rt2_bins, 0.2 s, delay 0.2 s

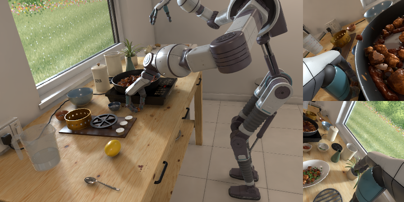R 681 -366 1214, 0 -1 -100, 82 58 -1, 119, tips 21 -14 152, 30 130 154, 6 130 155. L 592 494 903, -3 -2 -100, -79 -62 4, 11, tips 22 -41 153, 30 -72 154, 6 -74 154. Base. Camera 122 1514 1461, 32 -84 -43, -95 -31 -10

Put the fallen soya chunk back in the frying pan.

0 128 128 128 128 128 128 0 128 128 128 128 128 128 128 128 128 128 128 138 128 128 128 255 128 128 128 128 128 128 128 129 128 128 128 128
